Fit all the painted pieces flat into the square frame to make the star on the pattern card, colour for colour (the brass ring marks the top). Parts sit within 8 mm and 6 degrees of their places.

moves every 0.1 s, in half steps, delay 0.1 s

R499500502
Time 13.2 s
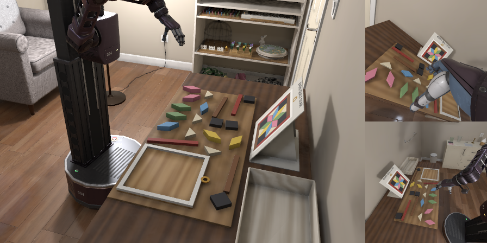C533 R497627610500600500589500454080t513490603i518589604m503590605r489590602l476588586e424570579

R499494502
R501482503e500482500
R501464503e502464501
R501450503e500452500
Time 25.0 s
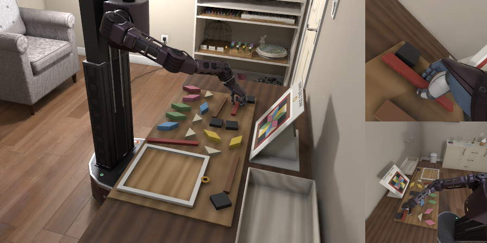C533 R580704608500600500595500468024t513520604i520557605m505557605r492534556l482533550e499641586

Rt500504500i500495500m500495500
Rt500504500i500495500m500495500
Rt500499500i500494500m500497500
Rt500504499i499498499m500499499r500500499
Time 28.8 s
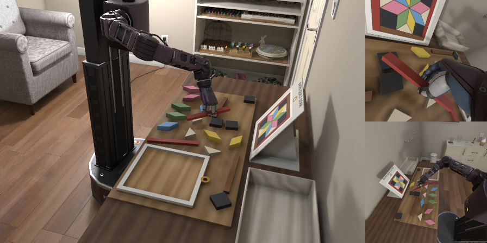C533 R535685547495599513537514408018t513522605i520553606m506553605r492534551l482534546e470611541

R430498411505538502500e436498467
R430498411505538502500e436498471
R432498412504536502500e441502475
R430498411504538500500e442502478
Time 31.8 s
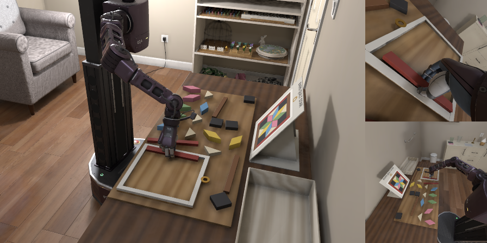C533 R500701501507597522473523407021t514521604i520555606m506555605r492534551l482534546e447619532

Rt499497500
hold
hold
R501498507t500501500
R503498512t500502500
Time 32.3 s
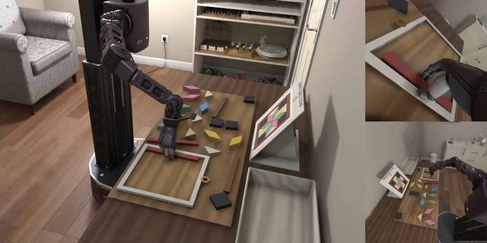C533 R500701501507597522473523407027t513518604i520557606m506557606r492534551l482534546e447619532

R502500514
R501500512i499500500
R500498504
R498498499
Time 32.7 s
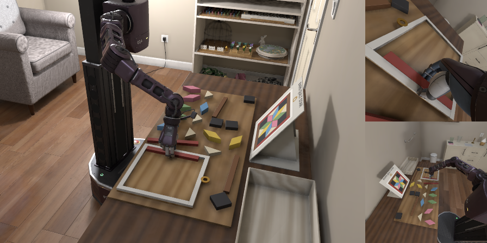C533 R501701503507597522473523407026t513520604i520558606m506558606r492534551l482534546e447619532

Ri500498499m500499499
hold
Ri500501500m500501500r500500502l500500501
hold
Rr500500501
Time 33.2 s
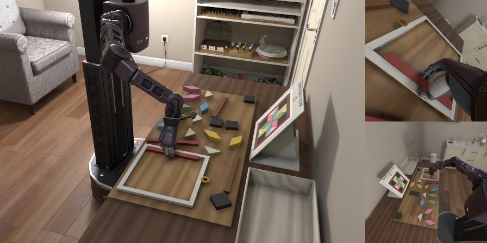C533 R501701502507597522473523407026t513520604i520558605m506558605r492534552l482534547e447619532

R500492500r500500501l500500501
R500482500t500501500r500500502l500499502
R499474502t500498500i500502500m500502500
R499468502l501499502
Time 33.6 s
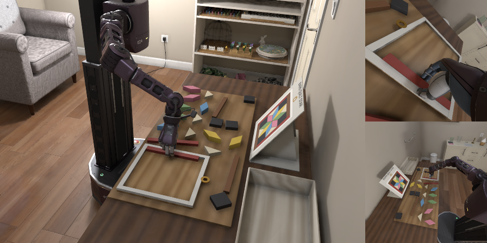C533 R501699502507597522473523407026t513520604i520558606m506558605r492534554l482533548e446619532

R507456514497494501500r500500501
R521438536497484501500
R535438562497474501500
R547458581495466502500
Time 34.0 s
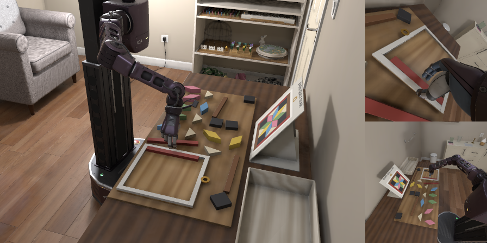C533 R504688508505598521482522404030t513518604i520560606m506560605r492534555l482533550e444613531

R554480593493460501500
R558492599493458501500e542492508
R558498599496458500500e548492511
R558498599496458500500
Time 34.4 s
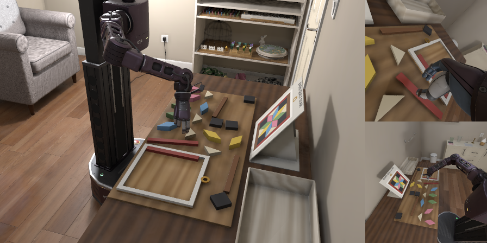C533 R515686527498599517510517402030t513518604i520560606m506560605r492534555l483533550e452611533

R556498598495460498500
R556498598495458498500
R555500596495458498500
R556500598495458498500
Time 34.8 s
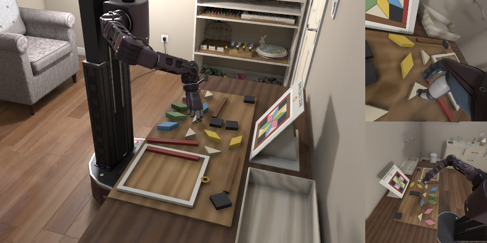C533 R527685547495599511538512409030t513518604i520560606m506560605r492534555l483533550e463612537

R556500600495460498500
R556498600495460496500
R555500597495458496500
R555500597495458496500
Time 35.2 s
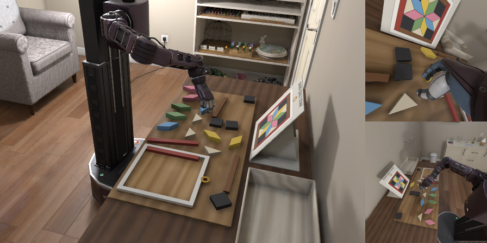C533 R538686566495600506563508423030t513518604i520560606m506560605r492534555l483533550e475614544

R555498597495458496500
R556498598496458494500e568464557
R555506597496458494500
R555512596496460494500
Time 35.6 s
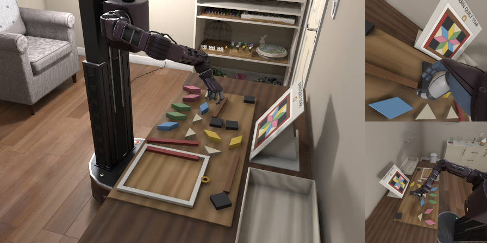C533 R550686586497600501583503445030t513518604i520560606m506560605r492534555l483533550e488611555

R545528584498466495500
R534536561498474495500
R518540537500484496500
R508532517
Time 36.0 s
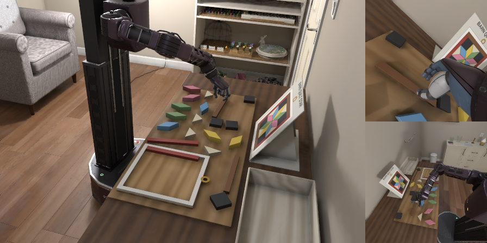C533 R557693599499600500592501462030t513518604i520560606m506560605r492534555l483533550e494618563

R502520505
hold
R497500501
hold
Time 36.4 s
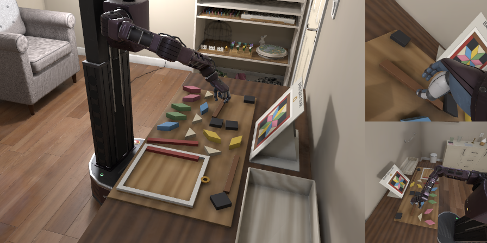C533 R557695600500600500593500462030t513518604i520560606m506560605r492534555l483533550e494620564

hold
R501508503500498500500
R501520503
R501530503e498530504
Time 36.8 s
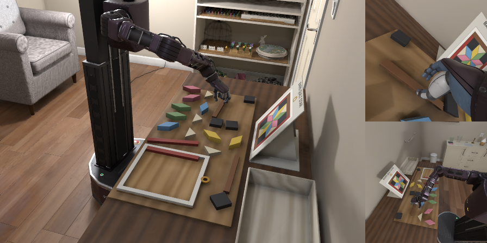C533 R557697600500600500593500463030t513518604i520560606m506560605r492534555l483533550e494620564

R499532502e495540502
R499526502e495534502
R497518501t500505500i500494500m499494500
R499512502
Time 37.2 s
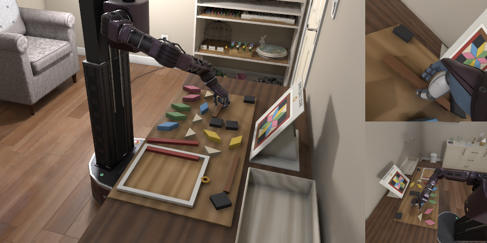C533 R557703600500600500593500463028t513518604i520559606m506559606r492534555l483533550e493627565

R499508502t500505500i500494500m500494500
Rt500504500i500494500m500494500
Rt500504500i500494500m500494500
Rt500502499i500498499m500499499
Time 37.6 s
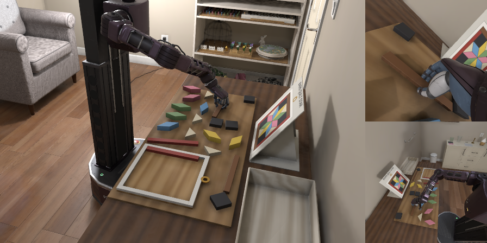C533 R557704600500600500593500463018t513522605i520553606m505553606r492534555l483533550e493628565

Rt500505499i500498499m500499499r500500499l500500499
Rr500500497l500500498
Rt500507499i500497499m500497499
Rl500500498
R499496502
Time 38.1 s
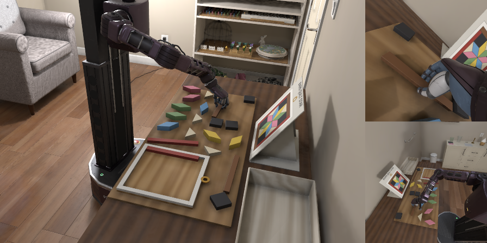C533 R557704600500600500593500463018t513523605i520553606m505553606r492534553l482533548e493628565

R499488502
R499478502
R499470502t501506499r500501499l500501499
R495450496
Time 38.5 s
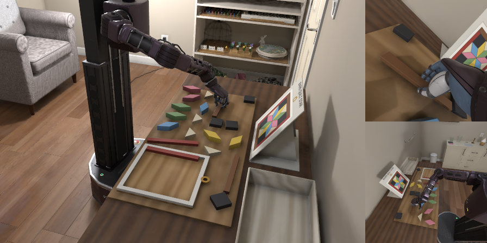C533 R557701599500600500593500463018t513523605i520553605m505553606r492534552l482533547e493626564

R487424485499500502500
R471420463e470440451
R451440438500498504500e453444439
R438468419502498505500e432458427
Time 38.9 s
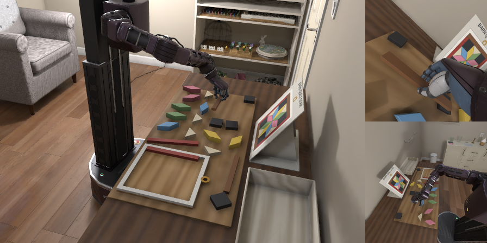C533 R554688594499600500593500463018t513523605i520553605m506553606r492535551l482534546e488616555

R431486409504498506500e419474426
R431494409504498506500e416482433
R431498409501498507500e413484441
R431498409501498507500e411486449
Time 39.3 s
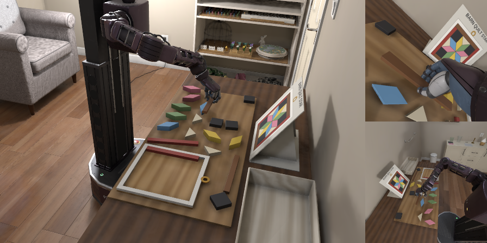C533 R540685576496600502593505465018t513523605i520553605m506553606r492535551l482534546e471611541

R431500409501498507500
R431498409502498505500
R431500409502498505500
R431500409502498505500
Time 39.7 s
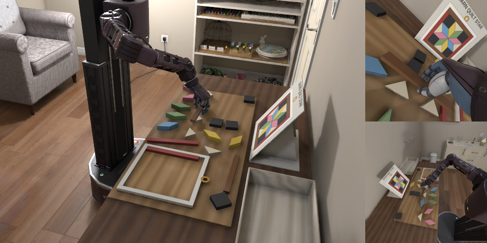C533 R526685557492600503594509466018t513523605i520553605m506553606r492535551l482534546e452610533

R431498409501498507500
R431498409501498507500
R431498409502498505500
R433498410500498504500e420516497
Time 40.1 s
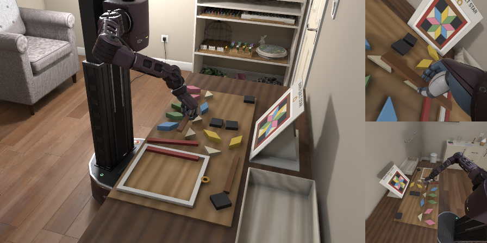C533 R512685538488599504594513468018t513523605i520553605m506553606r492535551l482534546e434609530

R433498410499498506500
R431498409501498507500
R433498410502498505500
R432498412502498505500
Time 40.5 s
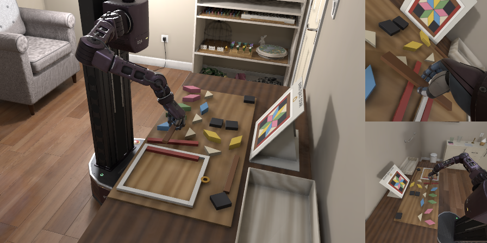C533 R498685519484599506594517469018t513523605i520553605m506553606r492535551l482534546e421611530

R433500410499498506500
R431498409499498506500
R433500410501496507500
R433506410
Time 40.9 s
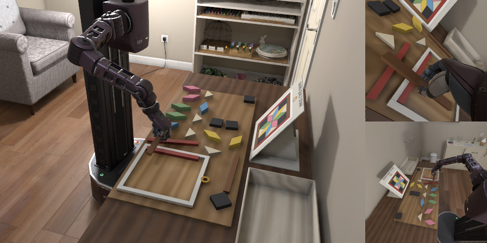C533 R485685500480598506593521470018t513523605i520553605m506553606r492535551l482534546e416613531

R436516414499498506500
R444530426499498506500e530510496
R461542450
R480542471
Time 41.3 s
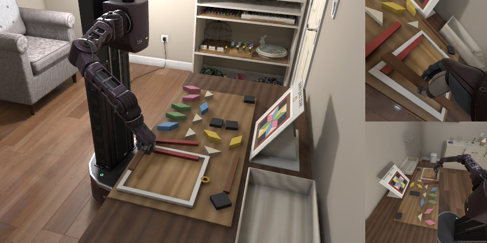C533 R472689483477597507593525472018t513523605i520553605m506553606r492535551l482534546e421615530

R492534490
R498520499
hold
hold
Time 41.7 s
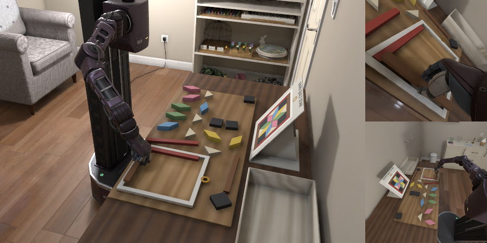C533 R470696480476597507593525472018t513523605i520553605m506553606r492535551l482534546e424618530

hold
hold
hold
R502498505
hold
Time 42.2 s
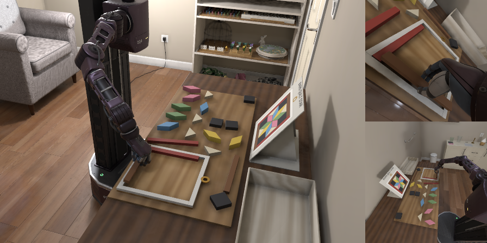C533 R471696481476597507593525472018t513523605i520553605m506553606r492535551l482534546e424618530

R501496503
hold
hold
hold
R501504503499500502500
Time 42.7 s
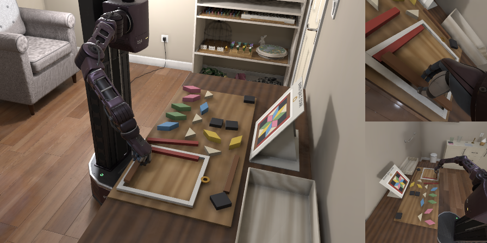C533 R471695481476597507593525472018t513523605i520553605m506553606r492535551l482534546e424618530

R502510501
R500518500499500502500
R501520503
R498520504
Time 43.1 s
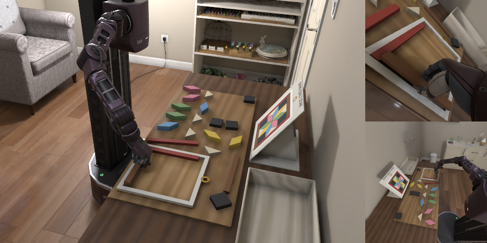C533 R471699480475597506593526472018t513523605i520553605m506553606r492535551l482534546e426620530

R498516504t501505499m500498500
R498510504t500502500i500499500m500499500
Rt500499500i500501500m500501500
Rt500497500i500503500m500503500
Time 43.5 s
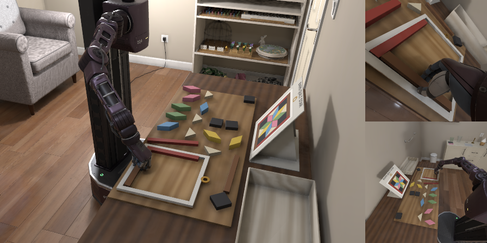C533 R471701480475597506593526472019t513522605i521553606m506554606r492535551l482534546e427621530

Rt500496500i500504500m500504500
hold
Rt500497500
Rt500499500i500503500
